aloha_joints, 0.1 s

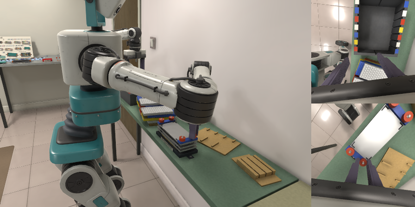R joints 78 58 -82 119 -96 92 -70, 393 -240 85, 0 0 -100, 76 65 0, 23. L joints 92 85 -77 134 100 -101 -19, 301 335 177, 0 0 -100, 94 35 0, 91. Torso joints 347. Base. Camera 2 -863 500, 32 87 -37, 94 -33 2
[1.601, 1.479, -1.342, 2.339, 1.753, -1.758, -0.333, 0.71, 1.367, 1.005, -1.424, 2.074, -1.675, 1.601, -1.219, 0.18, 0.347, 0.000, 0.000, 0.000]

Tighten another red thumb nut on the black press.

[1.601, 1.479, -1.342, 2.339, 1.753, -1.758, -0.334, 0.71, 1.353, 1.005, -1.408, 2.075, -1.679, 1.607, -0.894, 0.10, 0.347, 0.000, 0.000, 0.000]
